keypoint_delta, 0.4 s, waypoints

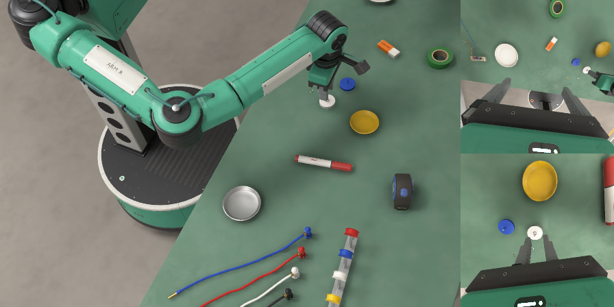R 79 1091 822, 0 100 0, -45 0 -89, 25. L 192 886 1066, 0 100 0, -45 0 -90, 110. Camera 1149, -13 85 51, 99 15 0

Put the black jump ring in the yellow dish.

R500537501499500501499500501 L500500500500500500500500500
